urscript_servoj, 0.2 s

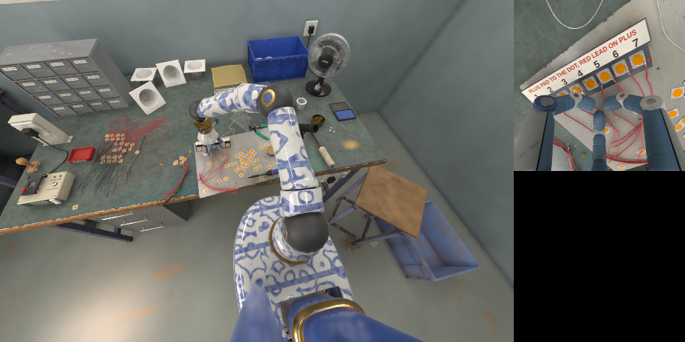R joints 5 64 53 82 -54 62 -151, 553 240 780, 0 1 -100, -87 -49 -1, 14, tips 0 -15 132, 13 7 132, -13 7 133. Torso joints 475. Base. Camera 4 137 1481, 48 -11 -87, -22 -98 0
servoj([0.0900, 1.1114, 0.9287, 1.4292, -0.9487, 1.0744, -2.6285])
rq_move(230)
set_thumb([0.000, -0.015, 0.132])
set_index([0.013, 0.007, 0.132])
set_middle([-0.013, 0.007, 0.133])
set_torso([0.475])
set_base([0.000, 0.000, 0.0000])

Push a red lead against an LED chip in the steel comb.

set_thumb([0.000, -0.015, 0.133])
set_middle([-0.012, 0.007, 0.133])
set_base([0.000, 0.000, -0.0001])
